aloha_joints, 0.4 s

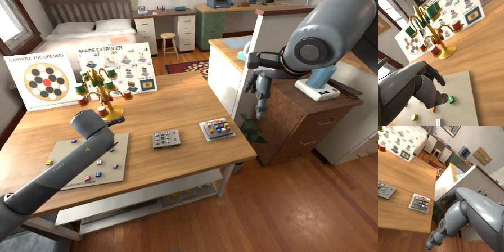R joints 58 70 -24 118 -110 97 -129, 493 -154 1142, 0 0 -100, 100 0 0, 96, tips 17 -13 122, 29 106 124, 6 107 125, -18 107 121. L joints 4 55 -18 118 16 -85 76, 532 384 886, 4 1 -100, -74 -67 -4, 10, tips 16 -28 123, 25 -65 125, 6 -44 75, -13 -40 66. Torso joints 648. Camera 131 6 1404, 69 5 -72, 7 -100 0
[0.071, 0.964, -0.313, 2.063, 0.278, -1.489, 1.328, 0.10, 0.016, -0.028, 0.123, 0.025, -0.065, 0.125, 0.006, -0.044, 0.075, -0.013, -0.040, 0.066, 1.019, 1.223, -0.419, 2.062, -1.922, 1.699, -2.254, 1.00, 0.017, -0.013, 0.122, 0.029, 0.106, 0.124, 0.006, 0.107, 0.125, -0.018, 0.107, 0.121, 0.648]

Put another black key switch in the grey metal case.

[-0.142, 1.052, -0.120, 2.031, 0.344, -1.331, 1.273, 0.10, 0.016, -0.028, 0.123, 0.025, -0.065, 0.125, 0.006, -0.044, 0.075, -0.013, -0.040, 0.066, 1.017, 1.224, -0.419, 2.064, -1.923, 1.698, -2.254, 1.00, 0.017, -0.013, 0.122, 0.029, 0.106, 0.124, 0.006, 0.107, 0.125, -0.018, 0.107, 0.121, 0.649]
